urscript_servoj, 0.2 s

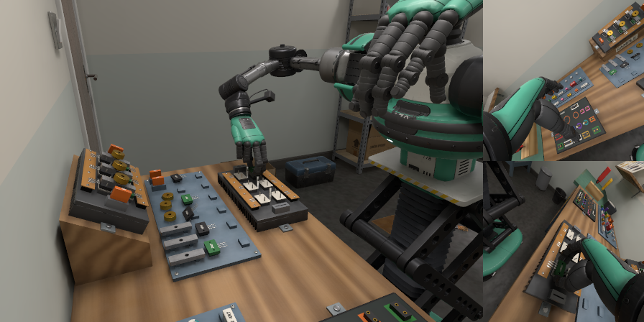R joints 106 74 -105 116 120 -59 -58, 410 -191 56, 0 1 -100, 2 100 1, 32, tips 15 23 124, 23 70 126, 7 70 125, -11 43 56, -22 42 51. L joints 128 71 -79 121 90 -95 50, 431 242 319, 0 0 -100, -100 0 0, 96, tips 15 12 123, 21 -106 124, 4 -106 125, -13 -107 122, -28 -104 102. Torso joints 223. Base. Camera 736 500 387, -36 -85 -38, -92 39 0
servoj([1.8545, 1.2852, -1.8350, 2.0216, 2.0966, -1.0224, -1.0162]) # right
rq_move(170) # right
set_thumb([0.015, 0.023, 0.124]) # right
set_index([0.023, 0.070, 0.126]) # right
set_middle([0.007, 0.070, 0.125]) # right
set_ring([-0.011, 0.043, 0.056]) # right
set_little([-0.022, 0.042, 0.051]) # right
servoj([2.2261, 1.2437, -1.3713, 2.1184, 1.5675, -1.6511, 0.8707]) # left
rq_move(0) # left
set_thumb([0.015, 0.012, 0.123]) # left
set_index([0.021, -0.106, 0.124]) # left
set_middle([0.004, -0.106, 0.125]) # left
set_ring([-0.013, -0.107, 0.122]) # left
set_little([-0.028, -0.104, 0.102]) # left
set_torso([0.223])
set_base([0.000, 0.000, 0.0000])

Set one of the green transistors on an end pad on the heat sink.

servoj([1.8436, 1.2842, -1.8382, 2.0205, 2.0908, -1.0121, -1.0222]) # right
rq_move(210) # right
set_thumb([0.016, 0.035, 0.122]) # right
set_index([0.023, 0.064, 0.124]) # right
set_middle([0.006, 0.065, 0.124]) # right
set_ring([-0.010, 0.043, 0.056]) # right
set_little([-0.021, 0.041, 0.051]) # right
set_base([0.000, 0.000, -0.0002])
